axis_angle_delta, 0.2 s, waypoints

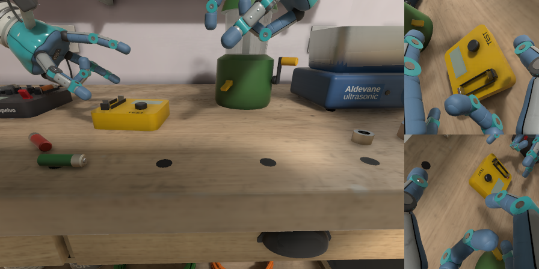R 460 -36 1012, 8 71 -70, 99 -11 0, 121, tips 0 -68 123, 30 0 123, 0 66 123, 17 0 79. L 519 170 945, 7 -79 -61, -100 -8 -1, 124, tips 0 66 123, 72 0 123, 0 -71 123, 17 0 79. Head 0 23. Camera 170 0 1002, 92 0 -39, 0 -100 0

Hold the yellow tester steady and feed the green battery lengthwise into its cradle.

right position: 0.0 0.0 0.0; gripper: 12.0; index: 0.0 0.0 0.0; middle: 0.0 0.0 0.0; ring: 0.0 0.0 0.0
left position: -1.3 0.3 1.4; rotation: 1.00 0.04 -0.07 13.5; gripper: 12.5; thumb: 0.0 0.0 0.0; index: 0.1 0.0 0.0; middle: 0.0 0.0 0.0; ring: 0.0 0.0 0.0
head: 0.1 0.0
